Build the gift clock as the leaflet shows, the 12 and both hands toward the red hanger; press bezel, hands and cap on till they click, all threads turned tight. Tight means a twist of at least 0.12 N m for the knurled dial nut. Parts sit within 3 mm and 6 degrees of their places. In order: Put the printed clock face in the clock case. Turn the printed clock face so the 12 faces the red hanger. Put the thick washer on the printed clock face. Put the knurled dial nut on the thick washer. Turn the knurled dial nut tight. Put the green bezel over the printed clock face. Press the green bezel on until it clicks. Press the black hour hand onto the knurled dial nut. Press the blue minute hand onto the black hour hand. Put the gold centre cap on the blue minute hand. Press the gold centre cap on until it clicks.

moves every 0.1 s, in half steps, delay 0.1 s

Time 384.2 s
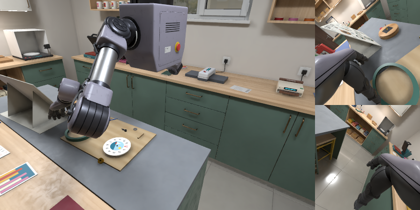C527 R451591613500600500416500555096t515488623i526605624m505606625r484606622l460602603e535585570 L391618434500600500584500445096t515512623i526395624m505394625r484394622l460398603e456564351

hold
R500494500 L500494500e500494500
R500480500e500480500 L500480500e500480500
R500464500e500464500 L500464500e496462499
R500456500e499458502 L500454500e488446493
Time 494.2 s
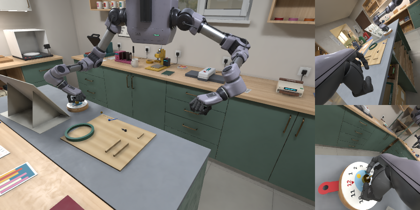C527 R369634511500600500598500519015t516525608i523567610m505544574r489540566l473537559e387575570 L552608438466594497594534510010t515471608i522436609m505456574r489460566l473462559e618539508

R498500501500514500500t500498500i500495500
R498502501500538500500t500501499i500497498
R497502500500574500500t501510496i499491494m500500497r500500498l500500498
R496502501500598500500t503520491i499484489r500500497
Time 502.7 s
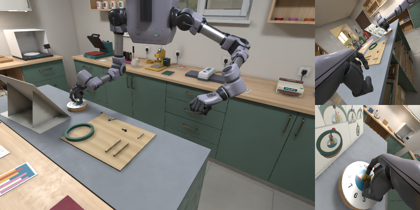C527 R369634512500600499422501562009t515530608i522562609m505545562r488543556l472540551e428590569 L552608438466594497594534510010t515471608i522436609m505456574r489460566l473462559e618539508

R503500500502512499500
hold
hold
R502500499500496500500t501505498i499494497
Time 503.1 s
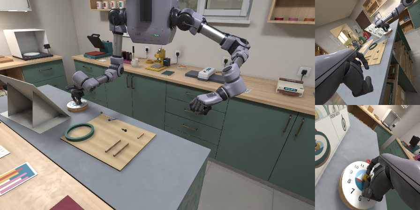C527 R369634512500600499434500575009t515530608i522562609m505545562r488543556l472540551e427590564 L552608438466594497594534510010t515471608i522436609m505456574r489460566l473462559e618539508

R500500500500484500500t499500500i500499500
R500500500500448500500t500499500i500501500
R497500500500412500500
R497500500500396500500t501499500i500501500
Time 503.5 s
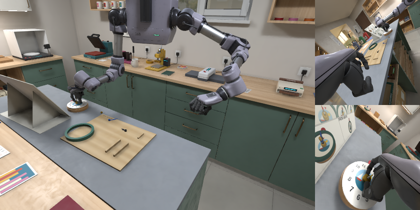C527 R369634512500600500426500568010t514529608i522563610m505545562r488543556l472540551e429590568 L552608438466594497594534510010t515471608i522436609m505456574r489460566l473462559e618539508

R497500500498392501500t500498500
R497500500498390501500t500495500i500505499m500500501
R497498500498390501500t500494500i501505499m500499505r500498505l500499504
R496498498497390500500t500497500m500499506r500499505
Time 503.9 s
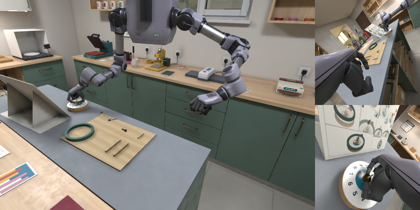C527 R368634512500600501401500485014t515526608i523565610m505545563r488543556l472540551e428587590 L552608438466594497594534510010t515471608i522436609m505456574r489460566l473462559e618539508

R497498497499392498500m500500506r500499505l500499504
R499498498499392498500t500502500m500500506r500499506l500499504
R500498497497392497500i500499500m500500505l500499504
R499498496497394497500m500499504r500499504
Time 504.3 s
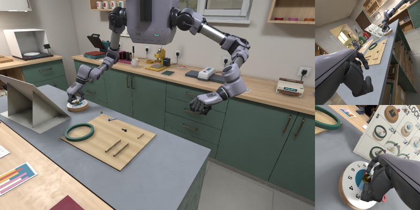C527 R368634512499600502436501423019t515523608i523570609m505544569r488541561l473539555e408575608 L552608438466594497594534510010t515471608i522436609m505456574r489460566l473462559e618539508

R497498497499396498500l500499502
R499500498500402497500
R500498497500404497500
R500496494500404497500
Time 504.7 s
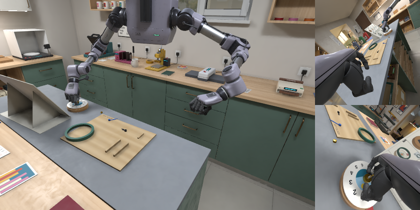C527 R368635511499600501519501402017t515524608i523569609m505543574r489540566l473537559e384560608 L552608438466594497594534510010t515471608i522436609m505456574r489460566l473462559e618539508

R502496496500396497500
R503496497499390496500
R504498499500390497500
R504498499502390499500
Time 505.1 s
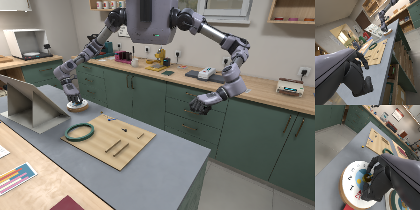C527 R368634511499600500582501443017t515524608i523569609m505543574r489540566l473537559e379563593 L552608438466594497594534510010t515471608i522436609m505456574r489460566l473462559e618539508

R504498499504392499500
R504498499504414499500
R503498497504456499500
hold
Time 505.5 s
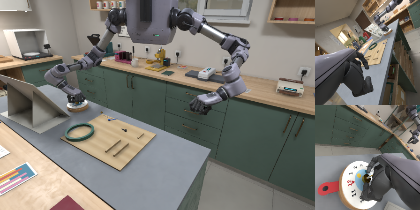C527 R369634510500600499600500509017t515524608i523569609m505543574r489540566l473537559e386574571 L552608438466594497594534510010t515471608i522436609m505456574r489460566l473462559e618539508

R498498501
hold
R500500500500502500500t500502500i500497500
R500500500500504500500t500504500i499496500
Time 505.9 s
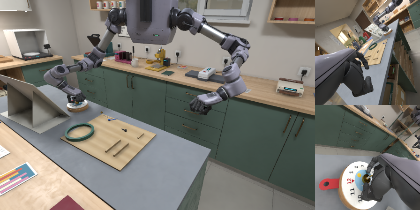C527 R369634511500600500598500519016t515524608i523568609m505543574r489540566l473537559e387575569 L552608438466594497594534510010t515471608i522436609m505456574r489460566l473462559e618539508

R498500501500506500500
R498500501500512500500t500503500i499496500
R500500500500538500500t500498500i500500501
R499502498500576500500t501504498i500495498m500500499r500500499l500500499
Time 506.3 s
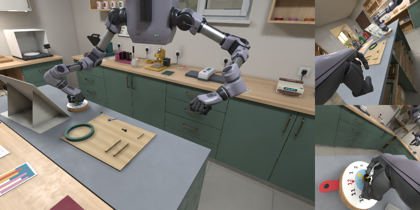C527 R369634510500600500599500510011t515528608i522564609m505543574r489540566l473537559e386575571 L552608438466594497594534510010t515471608i522436609m505456574r489460566l473462559e618539508

R496502501500600500500t502515493i499486492m500500497r500500497l500500498
R497500503499606498500t504525488i498478485l500500497
R497500503497608500500m500500497r500500497
R497500503498610501500t506524489i498478486m500500497r500500497l500500498
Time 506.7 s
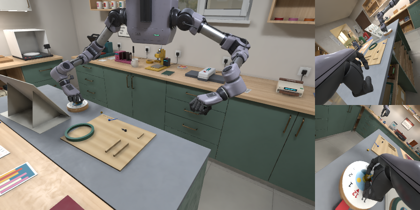C527 R368634511500600502586501450008t513529607i522562608m505543571r489540563l473537558e379565589 L552608438466594497594534510010t515471608i522436609m505456574r489460566l473462559e618539508

R497500503498604501500t506522490i498479488m500500497l500500498
R500500503497598500500t506521490i498480488m500500497r500500497l500500498
R500500503497596500500t506518491i499482489m500500497r500501497l500500498
R501502504497596500500t506516493i499484491m500500497l500501498
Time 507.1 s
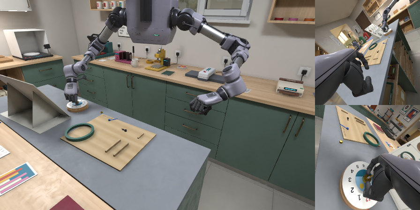C527 R368634511500600502524502403007t512530608i522562609m505544568r489540560l473537555e382559606 L552608438466594497594534510010t515471608i522436609m505456574r489460566l473462559e618539508

R503502503498598501500t506513494i499487492m500500497r500501498l500501498
R503502503500604503500t505512495i499488493m500500497r500501498l500501498
R503502503500606503500t505510495i499489494m500501498
R503502503500608503500t504510496i499490495r500501499l500501499
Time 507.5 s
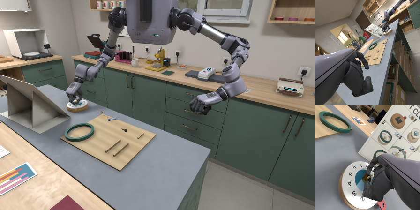C527 R368634512501600500444501417008t513530608i522562609m505544564r488542557l473538552e403572610 L552608438466594497594534510010t515471608i522436609m505456574r489460566l473462559e618539508

R503502503501610502500t504509496m500501499r500501499
R504502502501610502500l500501499
R506502500501610502500l500501499
R506502500501608502500i499491495
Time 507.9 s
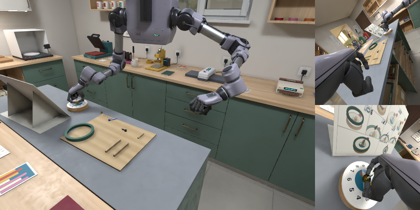C527 R368634512501600499401501485009t514530608i522562609m505545563r488543556l472539551e425586594 L552608438466594497594534510010t515471608i522436609m505456574r489460566l473462559e618539508

R506502500503610500500
R506502498503610500500i499490495
R506500498503602500500
R504500499503562500500t504510496i499489494
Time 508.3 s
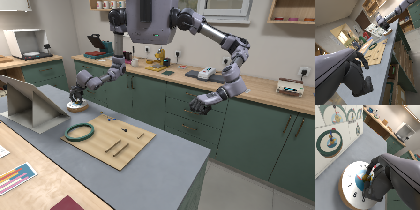C527 R369634512500600499421501562009t514530608i522562609m505545562r488543556l472540551e429590571 L552608438466594497594534510010t515471608i522436609m505456574r489460566l473462559e618539508

R502500499503522500500
Rt503510497i499489495
Rt502506499i499493497
R501500502500500500500t502505499
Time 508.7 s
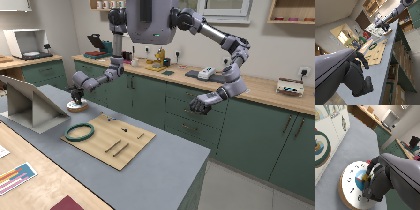C527 R369634512500600500434500575009t515529608i522562610m505545562r488543556l472540551e427590564 L552608438466594497594534510010t515471608i522436609m505456574r489460566l473462559e618539508

Ri500494497
R502502499500498500500t502503499i500497499
R502502499500494500500t500500499i500499500
R500502500500468500500i500501500
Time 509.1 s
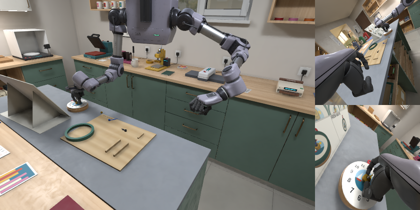C527 R369634512500600500433500574009t515529608i522562610m505545562r488543556l472540551e427590564 L552608438466594497594534510010t515471608i522436609m505456574r489460566l473462559e618539508

R498500501499426498500t500499500
R498500501500398500500t500499500i500501499
R496500501500388500500t500498500
R494498500498386501500t500494501i501505500m500500501
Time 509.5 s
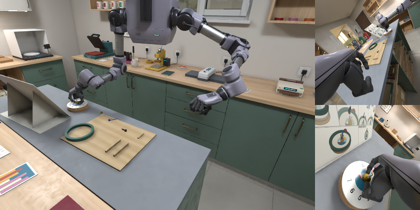C527 R369634512501600501403500526012t515528608i522565610m505545562r488543556l472540551e430590576 L552608438466594497594534510010t515471608i522436609m505456574r489460566l473462559e618539508

R496498498498384501500t500495500i500506500m500499505r500498505l500499504
R499498498497388500500t500497500i500504500m500498507r500499505
R497498497496388498500t501501500m500498508r500500506l500499504
R497498497499388498500m500500506r500499506l500499505
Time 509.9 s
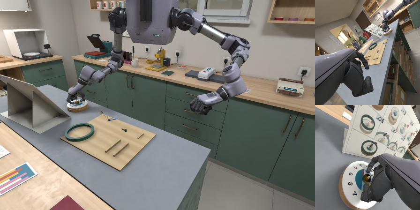C527 R368634512500600501418501442019t515523608i523570610m505543568r488541560l473539554e421583599 L552608438466594497594534510010t515471608i522436609m505456574r489460566l473462559e618539508

R497498497499388498500m500501505
R499496496496410498500l500499504
R499496498496456498500r500500501
Rr500500501
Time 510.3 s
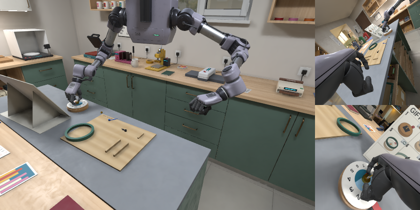C527 R367634511499600500476500403017t516524608i523569610m505544574r489540565l473538559e397568611 L551608438466594497594534510010t515471608i522436609m505456574r489460566l473462559e618539508

hold
hold
R498500501502502499500t500503500i500497500
R498500501502506499500t500504500i500495500
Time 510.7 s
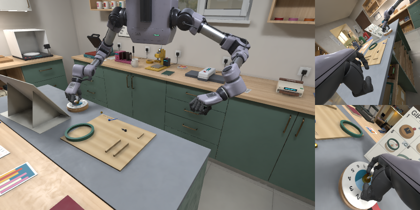C527 R368634511500600500477500403017t516524608i523569610m505544574r489540566l473538560e395566611 L552608438466594497594534510010t515471608i522436609m505456574r489460566l473462559e618539508

R500500500500510500500
R500500500500522500500i500495500
R501502502500556500500t500502500i500496500
R500502503500592500500t500497500i500499500
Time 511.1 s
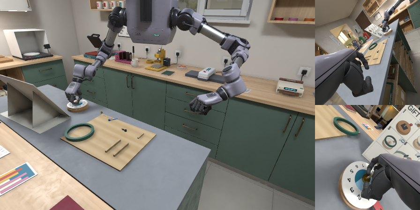C527 R368634511501600500468500405011t516528608i522564610m505544574r489540566l473538560e398568611 L552608438466594497594534510010t515471608i522436609m505456574r489460566l473462559e618539508

R503504503500608500500t501508496i499492495m500500499r500500499l500500499
R503502503501612502500t503518491i499483489m500500497r500500497l500500497
R503500503503612503500t503523489i498479486
R504500502501614502500t503521490m500500497r500500497
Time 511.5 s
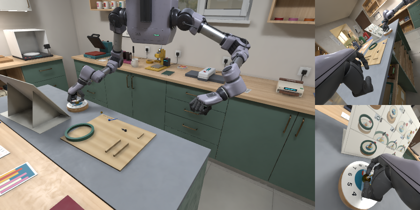C527 R368634512501600499412501452009t515529608i522563609m505544573r489540565l473538558e420582600 L552608438466594497594534510010t515471608i522436609m505456574r489460566l473462559e618539508

R504500499501610502500t503522490i498478487m500500497r500500497l500500498
R504502499503610500500t503521491i498479488m500500497l500500498
R504502499503612500500t504519491i499481488m500500497r500500497l500500498
R506502498503600500500t504517492i498482490m500500497r500501497l500500498
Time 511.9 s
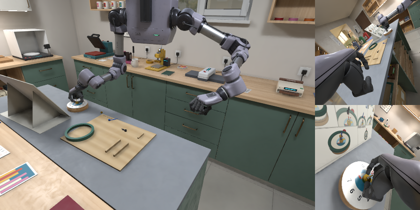C527 R368634512500600499411501545009t513529608i522562610m505544569r489540561l473538555e430590577 L552608438466594497594534510010t515471608i522436609m505456574r489460566l473462559e618539508

R504502499503564500500t505515493i499484491m500500497l500501498
Rt504514494i499485492m500500497r500501497l500501498
Rt504513494i499487492m500500497r500501498l500501498
Rt503512495i499487493r500501498l500501498
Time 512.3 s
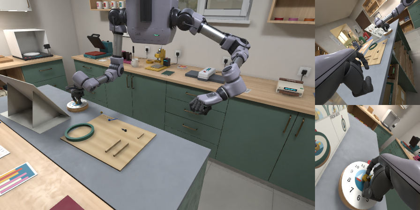C527 R369634512499600500434500575009t515529608i522562610m505544565r488541557l473539553e427590564 L552608438466594497594534510010t515471608i522436609m505456574r489460566l473462559e618539508

Rt502509496i499490495
R502502499500496500500t501503499i500497499m500500501r500500501l500500501
R502502499500486500500t499500500i500501500r500499501
R500502500499450498500t500499500
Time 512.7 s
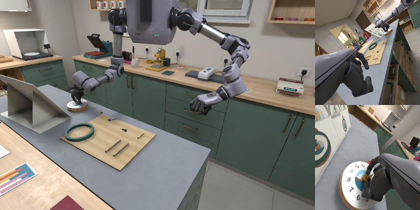C527 R369634512500600500432500573009t515529608i522562610m505544564r488542557l472539552e427590564 L552608438466594497594534510010t515471608i522436609m505456574r489460566l473462559e618539508

R498500501499412498500t500498500i500501500
R497500503500394500500t500498500i500501500
R496498501498390501500t500496500i500503500
R497498500498390501500t500495500i501506499m500500503r500499503l500499502
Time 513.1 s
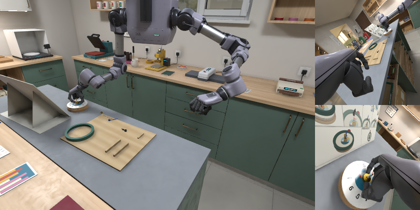C527 R369634512501600500401501517013t515527608i522565610m505544565r488541557l473539553e430590578 L552608438466594497594534510010t515471608i522436609m505456574r489460566l473462559e618539508

R497498500498392501500t500497500i500505499m500500506r500499505l500499504
R496498498497390500500i500502499m500500506r500499506l500499505
R497498497499390498500m500500506r500500505l500499504
R499498496499392498500i500499500r500500504l500500503
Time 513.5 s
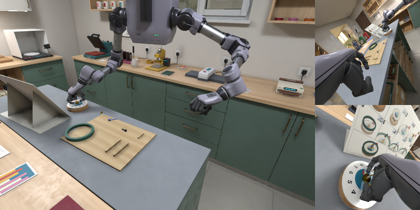C527 R368634512500600501421501439018t515523608i523570609m505544570r489540563l473538557e420582601 L552608438466594497594534510010t515471608i522436609m505456574r489460566l473462559e618539508

R499498496497392497500m500500503
R499498498497394497500l500500501
R499498498499398498500
R500498497499402498500
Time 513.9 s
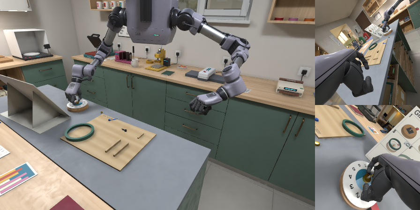C527 R368634512499600501489501401018t515523608i523569609m505544574r489540566l473538559e395566611 L552608438466594497594534510010t515471608i522436609m505456574r489460566l473462559e618539508

R499498496500406497500
R500498497500402497500
R502496496499396496500
R505496496500392497500
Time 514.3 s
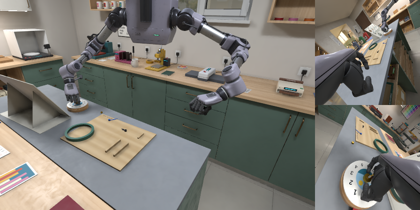C527 R368635511499600501559502419018t515523608i523569609m505544574r489540566l473537559e379558602 L552608438466594497594534510010t515471608i522436609m505456574r489460566l473462559e618539508

R505496496500392497500
R504496499500414497500
R502496499502456499500
hold
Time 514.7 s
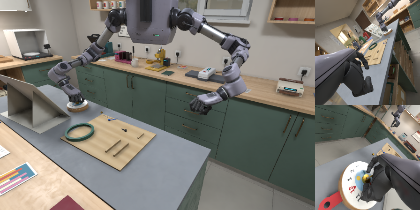C527 R369634510500600499597500474018t515523608i523569609m505544574r489540566l473537559e381568584 L552608438466594497594534510010t515471608i522436609m505456574r489460566l473462559e618539508

hold
hold
Rt501503500i500497500
Rt501505500i500495500
hold
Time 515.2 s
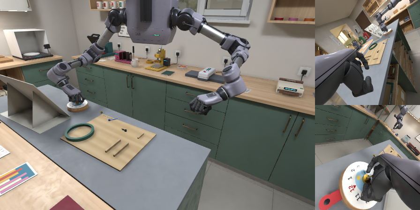C527 R369634511500600500597500476017t515524608i523568609m505544574r489540566l473537559e381569582 L552608438466594497594534510010t515471608i522436609m505456574r489460566l473462559e618539508

Rt500503500i500495500
Rt500497500i500495500
hold
Rt501506497i500494496m500500499r500500499l500500499
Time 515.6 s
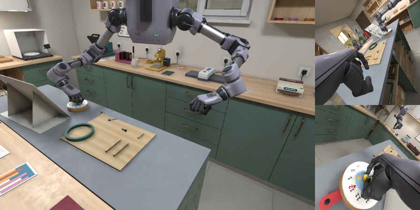C527 R369634511500600500597500476011t516527609i522563610m505544574r489540566l473537559e381569582 L552608438466594497594534510010t515471608i522436609m505456574r489460566l473462559e618539508

Rt501516494i499487492m500500497r500500497l500500497
Rt502522491i498482488
Rt502521491i498481488m500500497r500500497
R499502498500510500500m500500497r500500497l500500498
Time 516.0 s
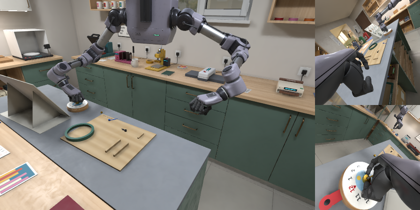C527 R369634511500600500597500476010t515528608i522562609m505544572r489540563l473538557e381569582 L552608438466594497594534510010t515471608i522436609m505456574r489460566l473462559e618539508

R497504497500530500500t505522490i498479487m500500497l500500498
R497504497500552500500m500500497r500500497l500500498
R496506498500574500500m500500497r500501497l500500498
R494508500500588500500i498479486m500500497l500501498
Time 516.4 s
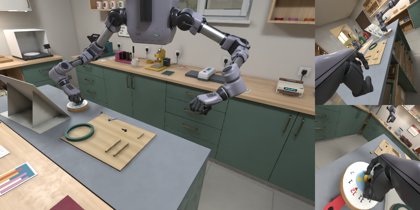C527 R369634511500600501590501456009t513529608i522562609m505544568r489540560l473537555e380566588 L552608438466594497594534510010t515471608i522436609m505456574r489460566l473462559e618539508

R496508501498592501500
R494508502498592501500m500500497r500501498l500501498
R495508504498592501500
R495506504498584501500
